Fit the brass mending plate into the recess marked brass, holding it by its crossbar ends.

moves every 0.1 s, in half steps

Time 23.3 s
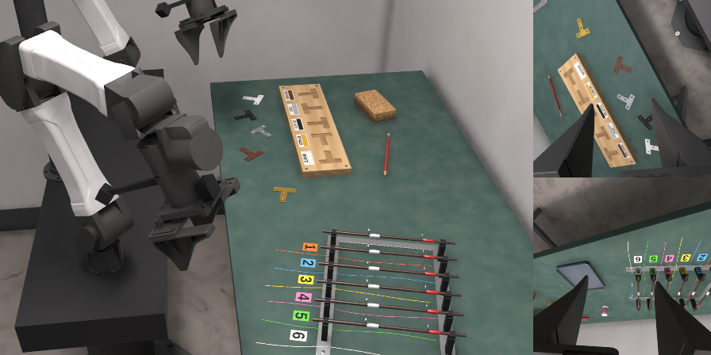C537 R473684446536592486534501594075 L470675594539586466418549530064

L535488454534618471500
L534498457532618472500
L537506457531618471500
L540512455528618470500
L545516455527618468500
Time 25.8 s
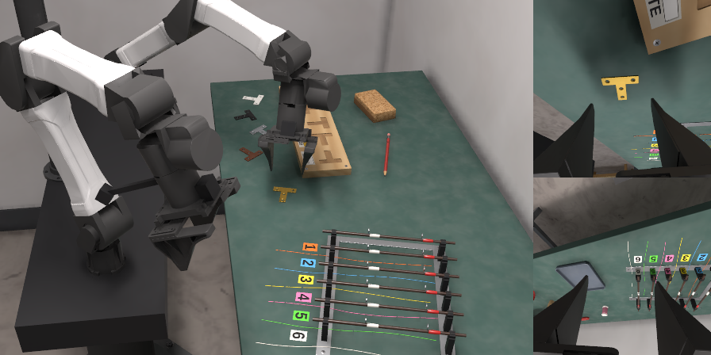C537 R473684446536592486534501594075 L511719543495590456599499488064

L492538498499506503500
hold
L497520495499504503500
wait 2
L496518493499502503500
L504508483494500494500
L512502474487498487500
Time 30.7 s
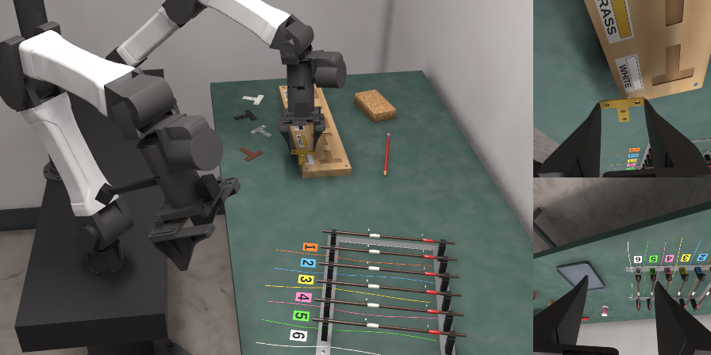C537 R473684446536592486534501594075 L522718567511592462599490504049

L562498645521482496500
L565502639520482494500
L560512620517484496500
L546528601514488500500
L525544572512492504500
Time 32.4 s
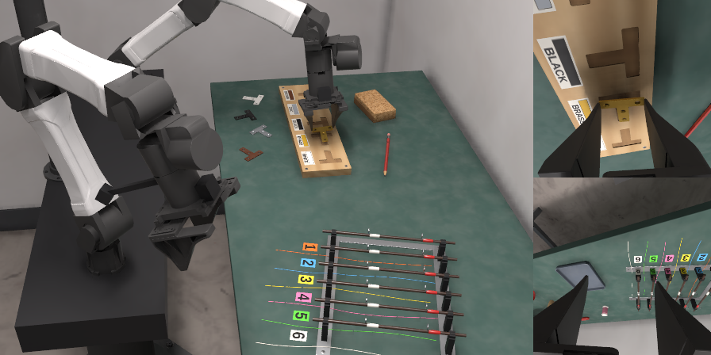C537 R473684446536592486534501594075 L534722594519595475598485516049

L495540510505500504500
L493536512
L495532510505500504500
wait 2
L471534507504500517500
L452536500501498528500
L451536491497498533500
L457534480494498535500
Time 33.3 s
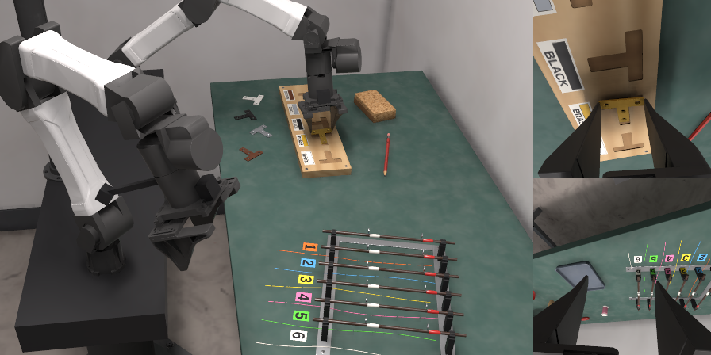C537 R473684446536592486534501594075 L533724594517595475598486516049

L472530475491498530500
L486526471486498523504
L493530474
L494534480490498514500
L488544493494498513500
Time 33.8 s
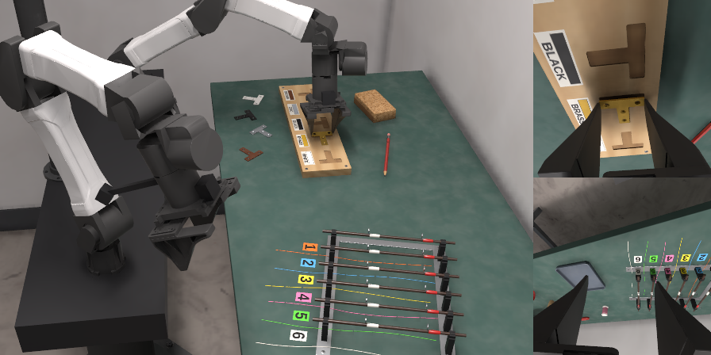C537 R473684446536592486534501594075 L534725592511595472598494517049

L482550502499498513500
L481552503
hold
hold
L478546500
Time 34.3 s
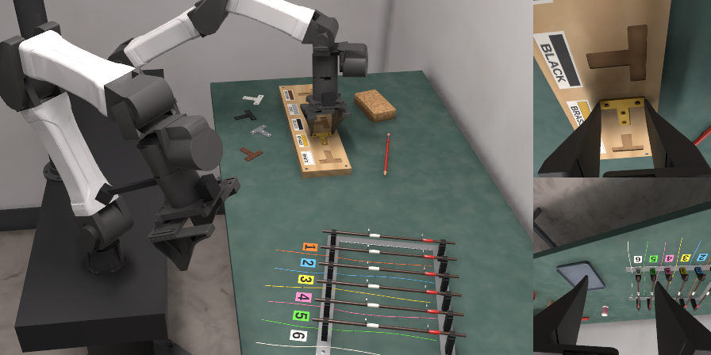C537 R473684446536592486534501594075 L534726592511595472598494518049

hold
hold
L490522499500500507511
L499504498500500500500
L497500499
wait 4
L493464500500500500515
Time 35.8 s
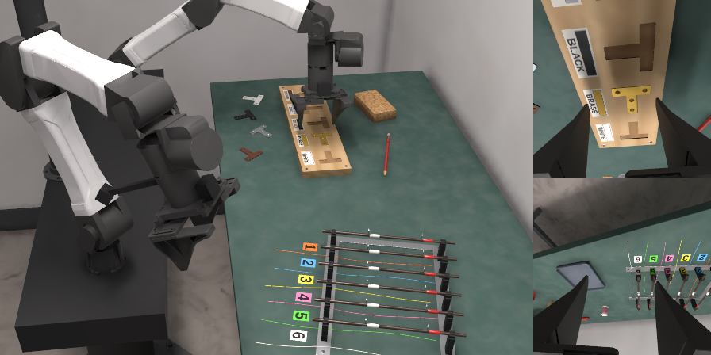C537 R473684446536592486534501594075 L530716593511596472598494518075

L436422515
L433446517
L430454516
L433450514
L452450510
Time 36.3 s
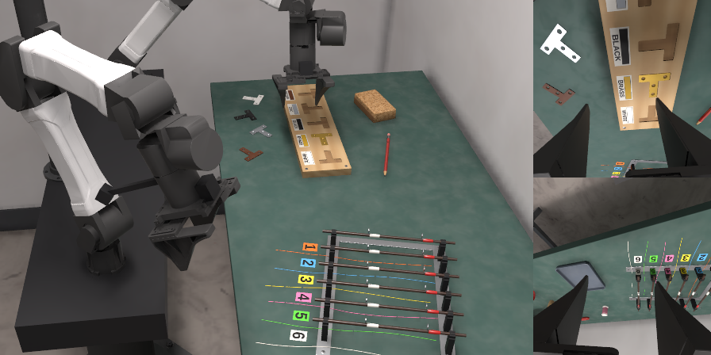C537 R473684446536592486534501594075 L519707596510596473598495518075

hold
hold
hold
hold
hold
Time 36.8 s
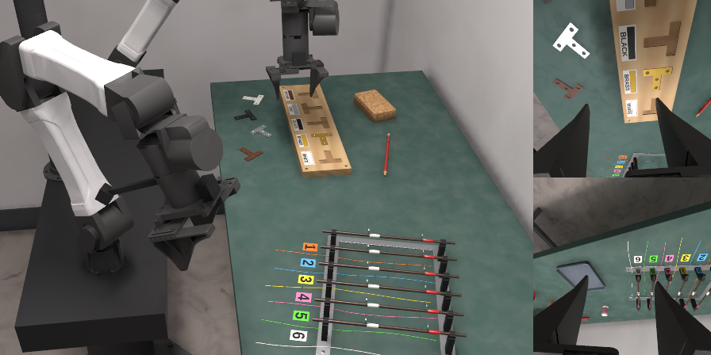C537 R473684446536592486534501594075 L517702596512595472598493518075

hold
hold
hold
hold
hold
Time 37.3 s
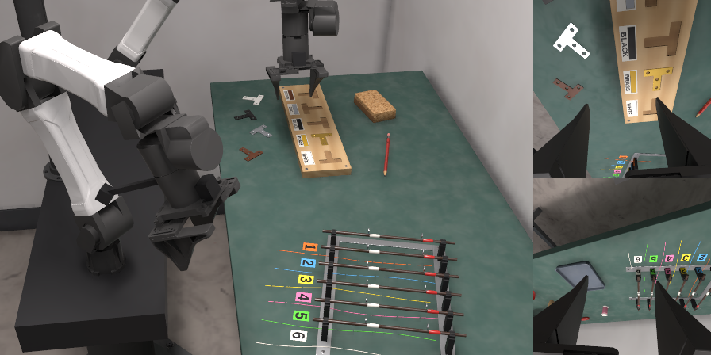C537 R473684446536592486534501594075 L517702596512595472598493518075

hold
hold
hold
hold
hold
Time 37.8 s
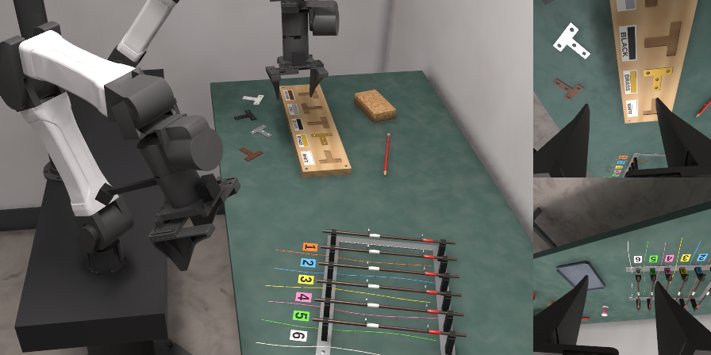C537 R473684446536592486534501594075 L517702596512595472598493518075

done
